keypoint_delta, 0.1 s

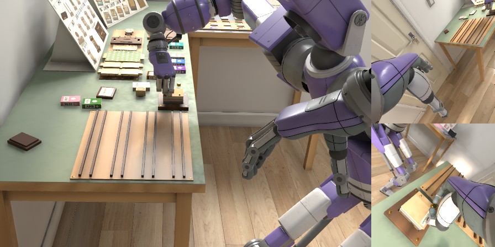R -33 640 1311, 0 100 0, 29 0 -96, 5, tips 19 33 106, 18 61 108, 7 44 70, -10 42 62. L 164 353 496, 0 100 1, 90 0 -44, 96, tips 15 12 123, 21 -106 124, 4 -106 125, -13 -107 122. Base. Camera 676, 2 49 87, 100 -4 0

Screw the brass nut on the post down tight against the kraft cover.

R500500500499500504502500495t491500500i508499500m500500499r500500499 L500500500 B500500500
